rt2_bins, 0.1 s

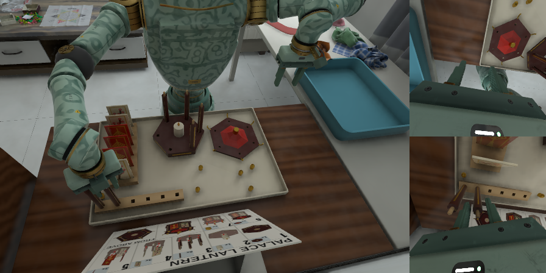R 676 -331 145, 0 1 -100, -37 93 1, 34. L 438 255 249, 0 1 -100, -9 -100 -1, 52. Base. Camera 954 -164 721, -57 17 -80, 20 98 7

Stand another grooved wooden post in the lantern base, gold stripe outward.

0 127 128 128 128 128 128 254 128 128 128 128 128 128 134 128 128 128
